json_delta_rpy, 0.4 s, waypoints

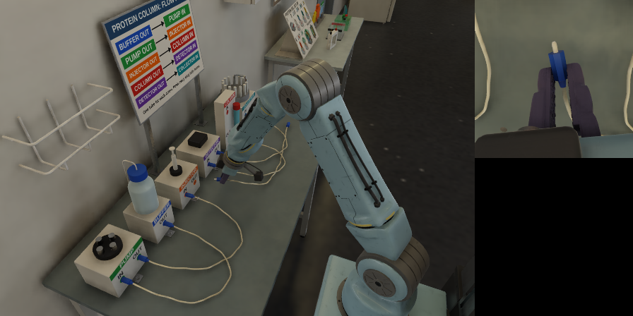R 554 -207 76, 38 4 -92, 30 -95 8, 12. Base. Camera 192 491 821, 31 -70 -64, -92 -39 -2

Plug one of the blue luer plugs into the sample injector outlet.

{"arm": {"position": {"x": 40.1, "y": -6.5, "z": -10.9}, "rotation": {"roll": -0.3, "pitch": -0.2, "yaw": -15.7}, "grip": 0.00}}
